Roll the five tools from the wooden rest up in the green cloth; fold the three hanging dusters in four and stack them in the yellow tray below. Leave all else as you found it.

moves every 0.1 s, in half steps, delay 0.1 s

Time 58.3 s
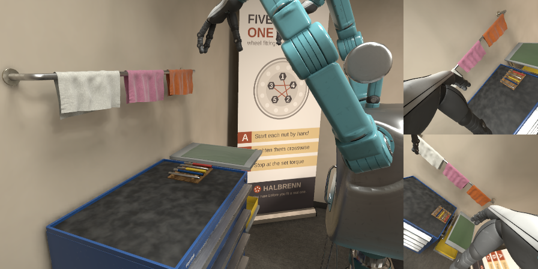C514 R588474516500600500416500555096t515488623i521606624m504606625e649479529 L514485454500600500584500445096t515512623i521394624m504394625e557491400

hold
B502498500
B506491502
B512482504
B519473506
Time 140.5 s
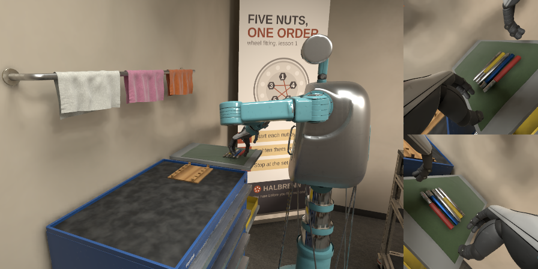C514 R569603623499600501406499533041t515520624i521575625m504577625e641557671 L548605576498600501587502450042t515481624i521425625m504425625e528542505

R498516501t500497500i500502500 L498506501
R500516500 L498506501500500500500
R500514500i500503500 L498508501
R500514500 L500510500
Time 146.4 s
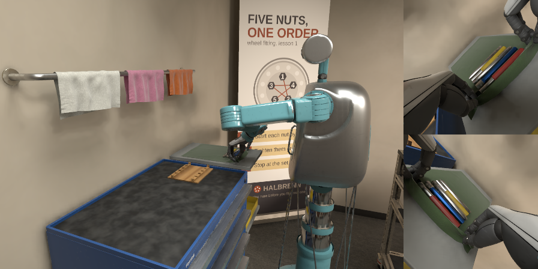C514 R565614625498600501406498533000t514540625i520552626m502549626e641562669 L544614579498600501587502451000t518455621i522443626m504447623e529547505

Lt501481492
Lm500505498
R501504502 L500504500t500481491
R501502502 L500502500t500481491i496519492m501505498
R501498502 L498498501
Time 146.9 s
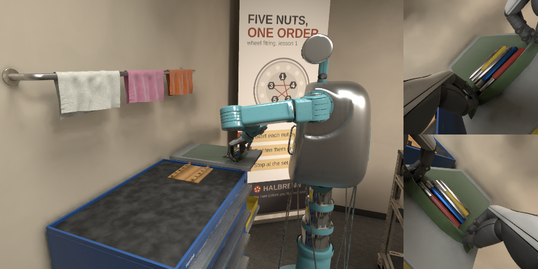C514 R565614625498600501406498533000t514540625i521551626m502548626e641562669 L544614578498600501587502451000t519455622i523443626m504449623e529546505

R499494503 L497494499
R499490503 L497490499t501481491
R499488503 L497486499
R497486503 L495486502
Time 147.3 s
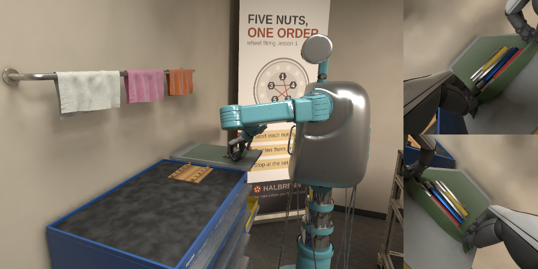C514 R565612625499600501406499533000t514540625i521551626m502548626e641561669 L543613578499600501587502451000t518455622i517442626m505449624e529545505

R494486505 L493486503
R492488506 L490488502
R490490507 L488490503
R488490508 L486490504
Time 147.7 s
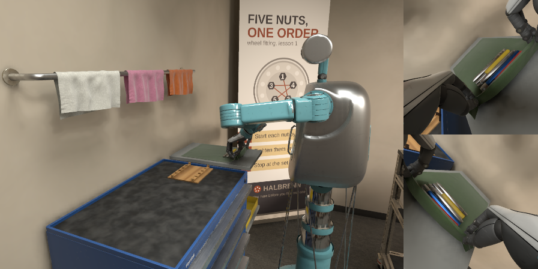C514 R563610626499600501406498533000t514540625i521551626m502548626e640560669 L542610579499600501587502450000t518455622i517442626m505449624e529544504

R488490508 L485490507
R488492508 L485492507
R486492508 L485492505
R484494509 L485494505
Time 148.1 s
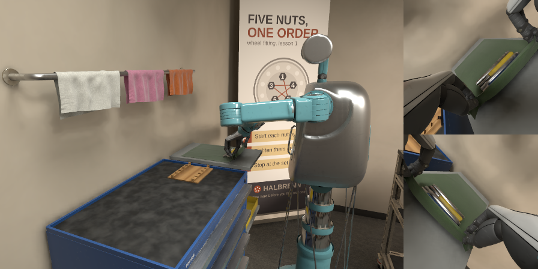C514 R561608627499600501406499533000t514540625i521551626m502548626e638559669 L539608580499600501587502451000t518455622i517442626m505449624e528542504

R484496509 L485496505
R484498509 L483498506i503521492
R484498509 L484498507e500490504
R484498507 L484500507i500521491m500505497
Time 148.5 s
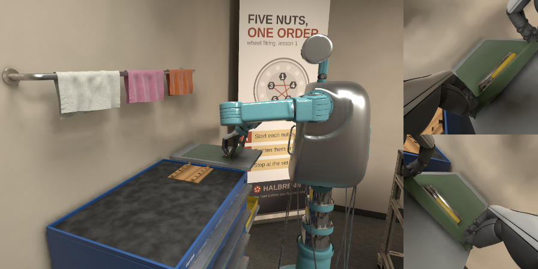C514 R557607629499600501406499533000t514540625i521551626m502548626e637559669 L535607581499600501587502451000t520455622i523442626m505450623e528541504

R484498507 L484500507t498481491
R484498507 L484498507i492518492m500504498
R486500508 L485498507i495520491
R487500506 L487498506
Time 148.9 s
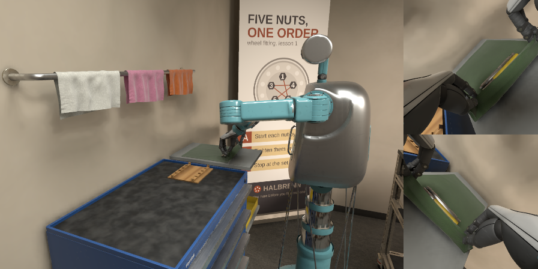C514 R554607631499600501406499533000t514540625i521551626m502548626e635558669 L532607583499600501587501451000t517453622i522442627m504451623e528541504

R487500506 L489500505
R491500504 L491500504t501481491i500523490
R495500504 L495500502
L498500501
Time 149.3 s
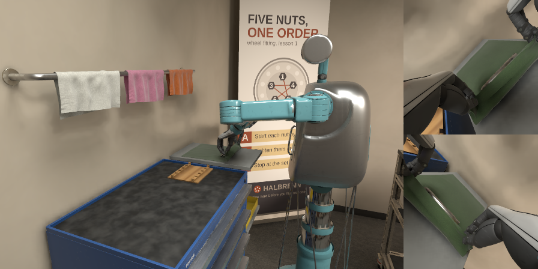C514 R552607632499600501406499533000t514540625i521551626m502548626e634559668 L530607584499600501587502451000t519454622i523442627m504451623e528541504

Li494521491m500504498
R500500500
hold
hold
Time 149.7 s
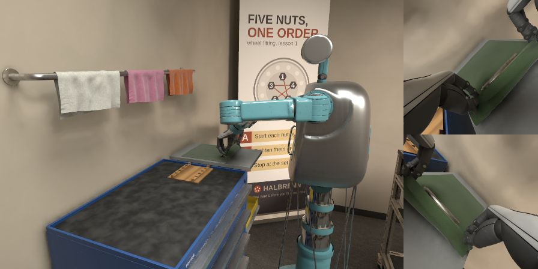C514 R552607632499600501406498533000t514540625i521551626m502548626e634558668 L530606584499600501587502451000t519454622i527445626m504452623e528541504

Lt500480490
hold
hold
hold
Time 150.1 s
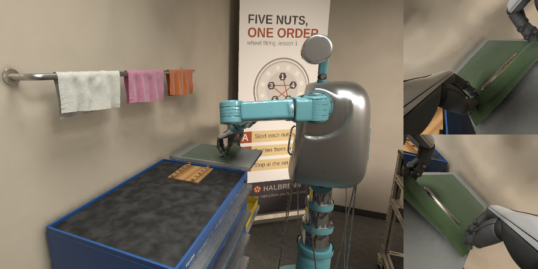C514 R552607632499600501406498533000t514540625i521551626m502548626e634558668 L530607584499600501587502451000t519454622i527445626m504452623e528541504

hold
hold
hold
hold
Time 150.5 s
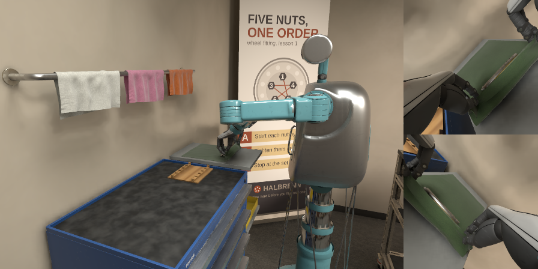C514 R552607632499600501406498533000t514540625i521551626m502548626e634558668 L530607584499600501587502451000t519454622i527445626m504452623e528541504

hold
hold
hold
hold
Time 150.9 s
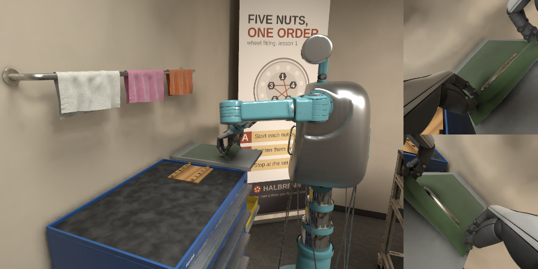C514 R552607632499600501406498533000t514540625i521551626m502548626e634558668 L530607584499600501587502451000t519454622i527445626m504452623e528541504

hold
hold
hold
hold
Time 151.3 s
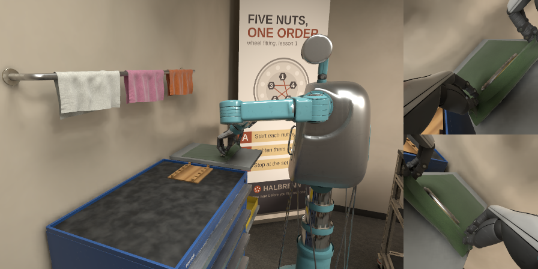C514 R552607632499600501406498533000t514540625i521551626m502548626e634558668 L530607584499600501587502451000t519454622i527445626m504452623e528541504

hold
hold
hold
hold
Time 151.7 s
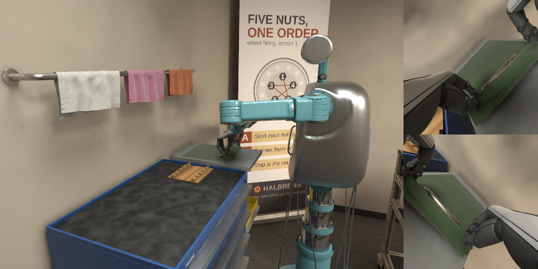C514 R552607632499600501406498533000t514540625i521551626m502548626e634558668 L530607584499600501587502451000t519454622i527445626m504452623e528541504

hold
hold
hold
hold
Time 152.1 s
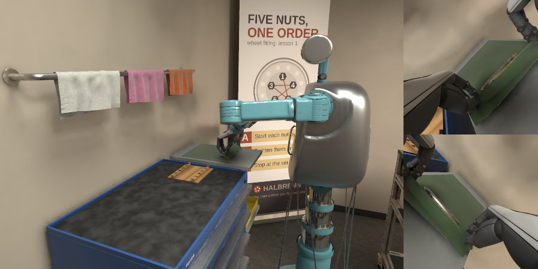C514 R552607632499600501406498533000t514540625i521551626m502548626e634558668 L530607584499600501587502451000t519454622i527445626m504452623e528541504

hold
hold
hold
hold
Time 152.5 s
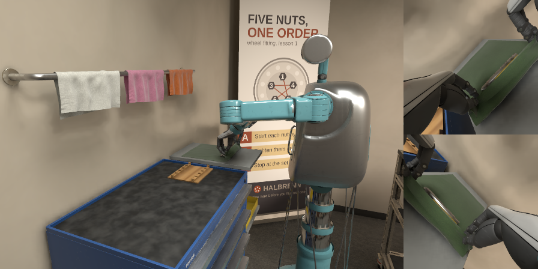C514 R552607632499600501406498533000t514540625i521551626m502548626e634558668 L530607584499600501587502451000t519454622i527445626m504452623e528541504

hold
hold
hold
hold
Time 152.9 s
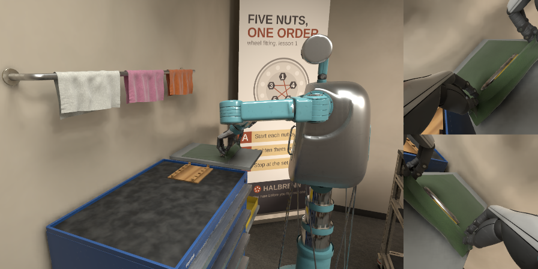C514 R552607632499600501406498533000t514540625i521551626m502548626e634558668 L530607584499600501587502451000t519454622i527445626m504452623e528541504

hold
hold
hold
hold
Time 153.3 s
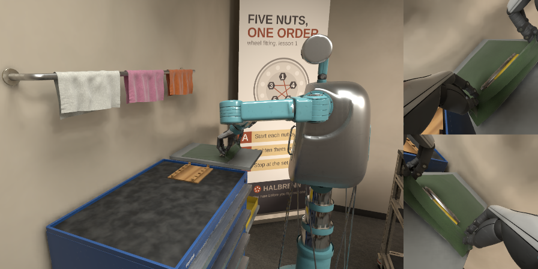C514 R552607632499600501406498533000t514540625i521551626m502548626e634559668 L530607584499600501587502451000t519454622i527445626m504452623e528541504

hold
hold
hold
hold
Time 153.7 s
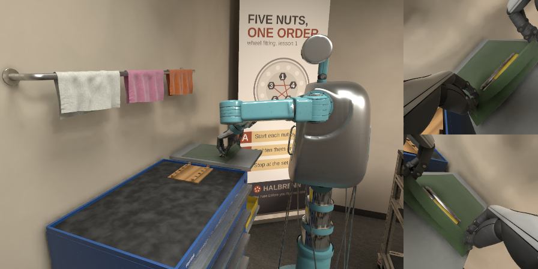C514 R552607632499600501406498533000t514540625i521551626m502548626e634559668 L530607584499600501587502451000t519454622i527445626m504452623e528541504

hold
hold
R498500501499502498500 L498500501499500498500
R496500502 L496500502
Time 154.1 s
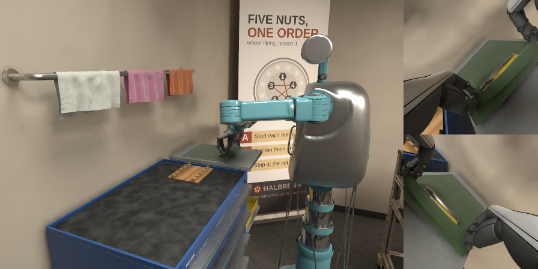C514 R552607632499600501406499533000t514540625i521551626m502548626e634558668 L530607584499600501587501451000t519454622i527445626m504452623e528541504

R491500504498500496500 L491500504498500496500
R487498506499500492500 L487500506497500493500
R485498507498500490500e480486496 L485500507494500492500
R483500506496500491500 L484500507494500492500
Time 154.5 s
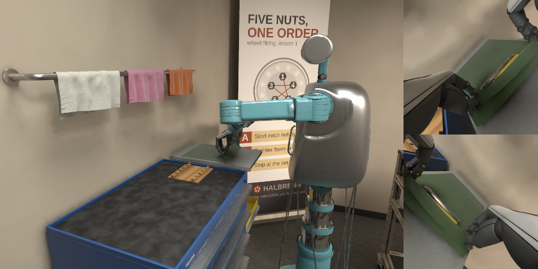C514 R550606633503600499406503534000t514540625i521551626m502548626e631557667 L528607585503600499587497451000t519453622i527445626m504452623e528540505

R481500506496500491500 L483500510496500491500
R482500508498500490500 L483500510496500491500
R482502508498500490500 L482502508496500491500
R482502508496500491500 L482502508496500491500
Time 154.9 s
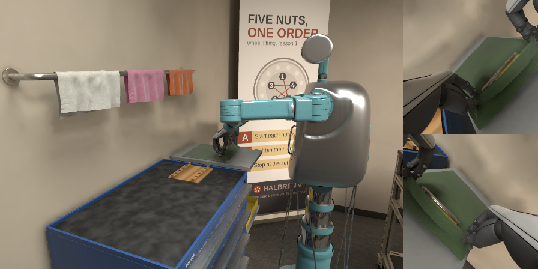C514 R546607634511599497407511534000t514540625i521551626m502548626e627556666 L525607587509599495586489451000t519453622i527445626m504452623e529540506

R481502506496500491500 L482504508496500491500
R483504506497500493500 L484504507497500493500
R485506507498500495500 L485504507497500493500
R487504506498500495500 L487504506496500495500
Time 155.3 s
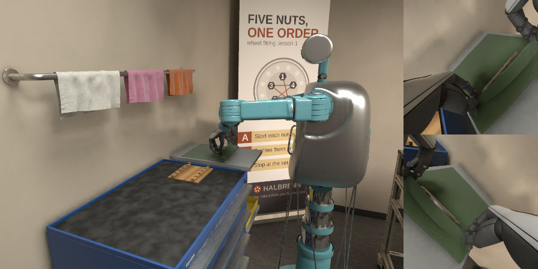C514 R543607635517598494407518534000t514540625i521552626m502548626e623556664 L521607588515598492585483451000t519453622i527445626m504452623e529540508

R491502504 L491504504497500497500
R495502502500500496500 L495504502
L498502501499500498500
R498500501500500500500
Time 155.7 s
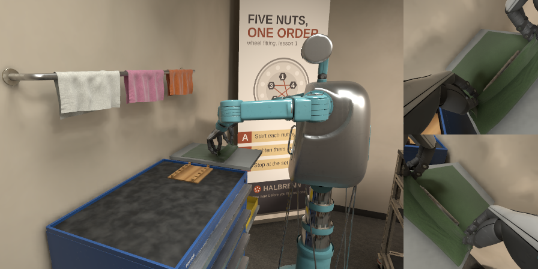C514 R541608636520598493408521533000t514540625i521552626m502548626e621555663 L520608589518598490585480451000t519453622i527445626m504452623e529541510

hold
hold
hold
hold
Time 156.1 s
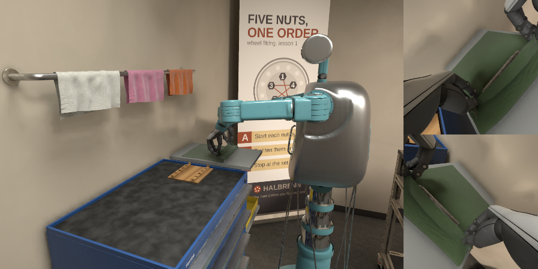C514 R541608636520598493408521533000t514540625i521552626m502548626e621555663 L520608589518598489585479452000t519453622i527445626m504452623e529541510

hold
hold
hold
hold
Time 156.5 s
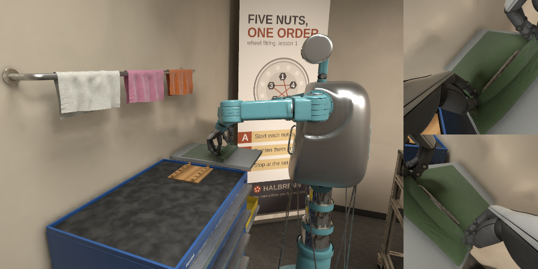C514 R541608636520598493408521533000t514540625i521552626m502548626e621555663 L520608589518598489585479452000t519453622i527445626m504452623e529541510

hold
hold
hold
hold
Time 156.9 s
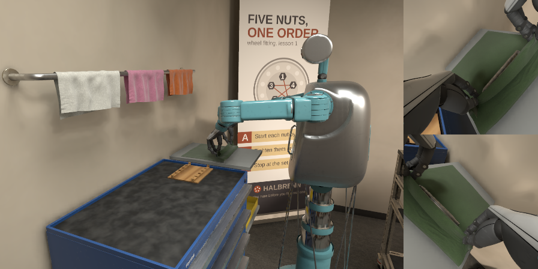C514 R541608636520598493408521533000t514540625i521552626m502548626e621555663 L520608589518598489585479452000t519453622i527445626m504452623e529541510

hold
hold
hold
Rt503524489i499486493m503495496 Lt499487494i493514494m500500499
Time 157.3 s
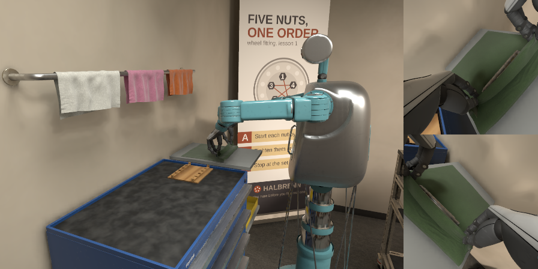C514 R541608636520598493408521533000t514540625i521552626m502548626e621555663 L520608589518598489585479452000t519453622i527445626m504452623e529541510

Rt501503497i500505500m501509500 Lt498506500i494501498m500487502
R500502500t500482500i500520500m501523500 Lt497524502i495484500m500478502
Rt500478500i499521500m500525500 Lt498527502i498483499m500480502
Rt500476500i499517499m501520499 L498500501t498527502i498481499m500484501
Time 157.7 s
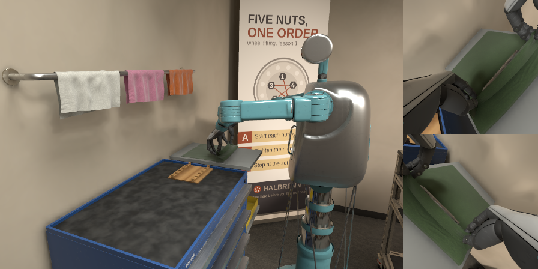C514 R541608636520598493408521533012t515535624i521562626m503562626e621555663 L520608589518598489585479452013t516465623i522437626m504437624e529541510

Rt500488499i500509499m501509499 Lt499513501i499491500m500491501
Rt500496500 Lt500504500
hold
Li500501500
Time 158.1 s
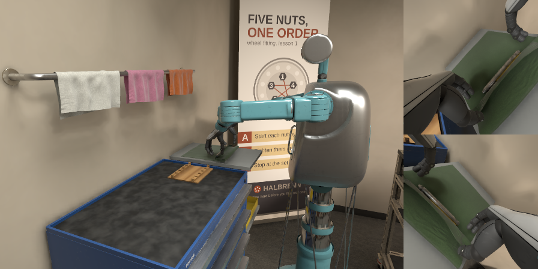C514 R541608636520598493408521533043t515518624i521575625m504576625e621555663 L519608589518598489585479452043t515482624i521424626m504425625e529541510

hold
hold
hold
R498500501 L499498503
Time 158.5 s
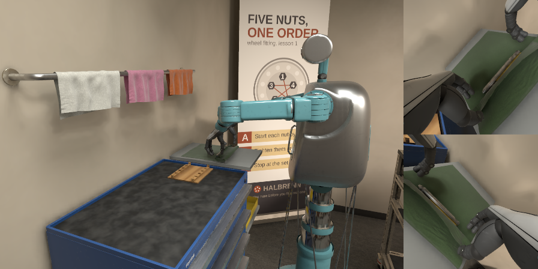C514 R541608636520598493408521533043t515518625i521575625m504576625e621555663 L519608589518598489585479452042t515482624i521425626m504425625e529541510

hold
R496500502
L498500501
R498498501 L496498502
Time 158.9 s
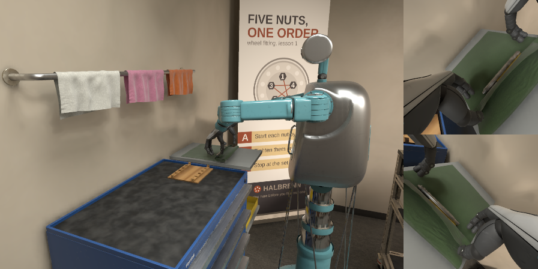C514 R541608636520598493408521533043t515518625i521575625m504576625e620555663 L519608589518598489585479452042t515482624i521425626m504425625e529541510

R496496502 L496496502
R495492502501500502500 L495492504501500502500
R493488503502500504500 L493488503503498503500
R493486503502500505500 L491484504504498505500
